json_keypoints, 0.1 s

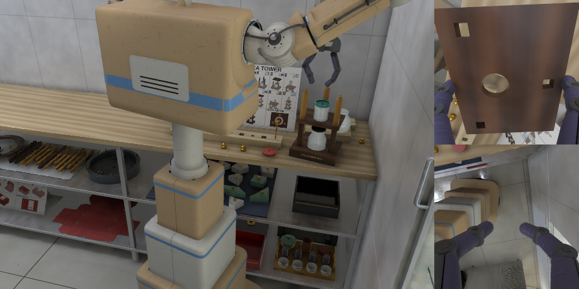R 265 -331 421, 1 0 -100, 3 -100 0, 33, tips 0 -25 146, 0 24 147. L 412 338 214, 2 0 -100, 76 64 1, 126, tips 0 77 145, 0 -71 147. Base. Camera -888 -617 838, 76 43 -49, 50 -87 0
{"right": {"points": [264.2, -331.2, 540.8, 264.1, -304.8, 420.8, 265.9, -357.7, 420.9], "thumb": [0.0, -25.1, 145.8], "index": [0.0, 24.3, 146.7]}, "left": {"points": [410.0, 338.0, 334.3, 467.7, 385.1, 215.1, 356.0, 290.9, 213.5], "thumb": [0.0, 76.5, 145.1], "index": [0.0, -71.4, 146.8]}, "base": [0.0, 0.0, 0.000]}

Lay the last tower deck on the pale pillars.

{"right": {"points": [264.7, -332.0, 540.4, 264.0, -305.1, 420.5, 265.7, -358.0, 420.3], "thumb": [0.0, -25.8, 145.8], "index": [0.0, 24.4, 146.6]}, "left": {"points": [410.6, 348.1, 385.8, 455.5, 400.2, 266.0, 367.0, 295.9, 265.6], "thumb": [0.0, 41.4, 152.6], "index": [0.0, -21.2, 149.7]}, "base": [0.1, -0.1, 0.000]}
